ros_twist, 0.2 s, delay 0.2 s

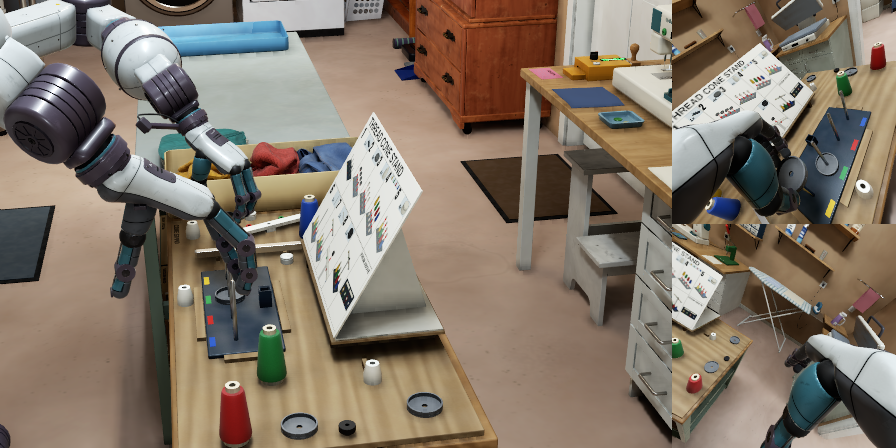R 538 -624 404, 0 0 -100, 100 0 0, 119, tips 21 -14 152, 30 130 154, 6 130 155. L 618 115 170, 0 -2 -100, -84 54 -1, 48, tips 21 -17 153, 34 -89 154, 9 -83 155. Base. Camera 563 -1747 971, 13 90 -41, 99 -15 -2

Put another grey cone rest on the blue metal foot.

right_twist: {linear: {x: 0.000, y: 0.000, z: 0.000}, angular: {x: 0.00, y: 0.00, z: 0.00}}
right_gripper: {position: 0.119}
right_thumb: {thumb_x: 0.000, thumb_y: 0.000, thumb_z: 0.000}
right_index: {index_x: 0.000, index_y: 0.000, index_z: 0.000}
right_middle: {middle_x: 0.000, middle_y: 0.000, middle_z: 0.000}
left_twist: {linear: {x: 0.001, y: 0.002, z: -0.009}, angular: {x: 0.00, y: 0.00, z: 0.00}}
left_gripper: {position: 0.033}
left_thumb: {thumb_x: 0.000, thumb_y: 0.000, thumb_z: 0.000}
left_index: {index_x: 0.000, index_y: 0.000, index_z: 0.000}
left_middle: {middle_x: 0.000, middle_y: 0.000, middle_z: 0.000}
cmd_vel: {linear: {x: 0.000, y: 0.000}, angular: {z: 0.00}}
